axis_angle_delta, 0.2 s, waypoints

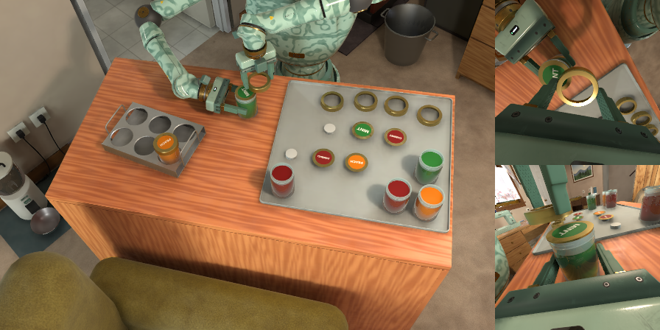R 492 -102 51, 5 99 -14, 100 -5 1, 67. L 465 -64 134, -1 0 -100, -60 80 1, 74. Base. Camera 1493 250 1297, -51 -20 -84, -23 97 -9

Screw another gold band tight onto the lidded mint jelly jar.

right position: 0.0 0.0 0.0; rotation: -0.75 -0.17 -0.64 0.1; gripper: 5.6
left position: 1.9 -4.7 0.0; rotation: 0.01 -0.01 1.00 26.9; gripper: 6.4
base: 0.0 0.1 0.1
